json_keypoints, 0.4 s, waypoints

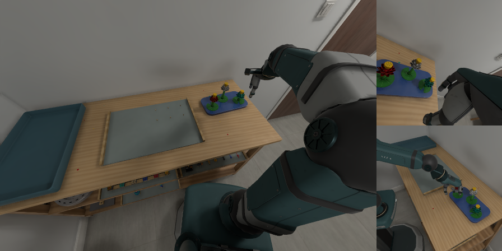R 561 -77 224, 0 0 -100, 98 -18 0, 39, tips 15 9 124, 15 84 125, 6 43 74. Camera 14 181 615, 60 6 -80, 10 -99 0
{"arm": {"points": [560.8, -77.3, 344.1, 532.0, -71.9, 224.0, 590.3, -82.7, 224.2], "thumb": [15.4, 9.5, 124.4], "index": [14.9, 84.0, 125.4], "middle": [6.5, 43.4, 74.4]}}

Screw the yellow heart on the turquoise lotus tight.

{"done": true}
